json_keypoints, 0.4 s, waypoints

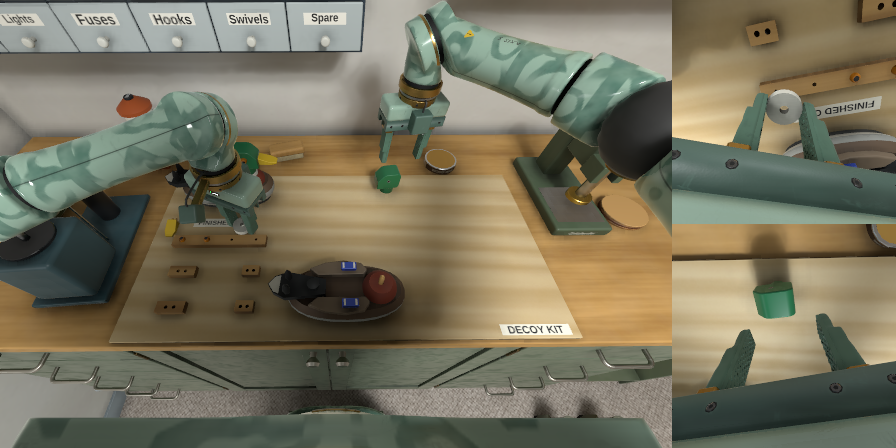R 592 -132 124, -1 4 -100, 21 -98 -4, 63. L 442 175 86, 1 1 -100, 40 92 1, 33. Base. Head 0 54. Camera 131 0 511, 59 0 -81, 0 -100 0
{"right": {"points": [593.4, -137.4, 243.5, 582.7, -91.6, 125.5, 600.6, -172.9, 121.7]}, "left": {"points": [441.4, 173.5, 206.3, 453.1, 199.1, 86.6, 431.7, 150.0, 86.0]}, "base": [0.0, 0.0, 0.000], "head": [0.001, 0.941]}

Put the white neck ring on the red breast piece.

{"right": {"points": [601.5, -139.4, 236.9, 595.4, -93.0, 118.8, 606.8, -175.4, 115.2]}, "left": {"points": [374.4, 30.4, 246.1, 391.2, 43.3, 126.2, 359.0, 17.6, 126.0]}, "base": [-0.1, -0.2, 0.000], "head": [0.003, 0.942]}
